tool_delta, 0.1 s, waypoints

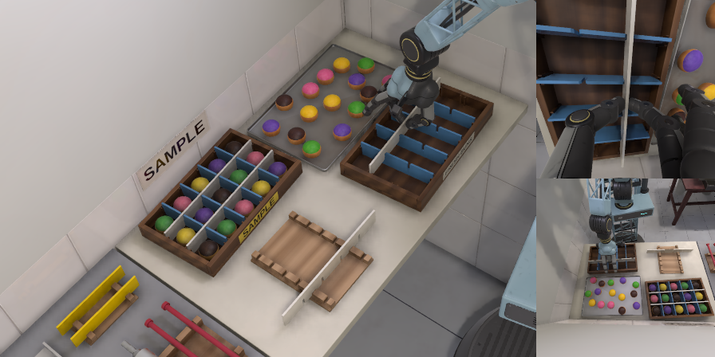R 162 1434 1332, -12 99 11, -80 -16 58, 0, tips 0 -12 175, 30 95 176, 0 11 177, -30 95 176. Base. Camera 1508, -10 77 63, 99 13 0

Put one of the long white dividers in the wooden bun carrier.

R500498511497499501500t500513494i500500500m500479490r500500500 B500500500
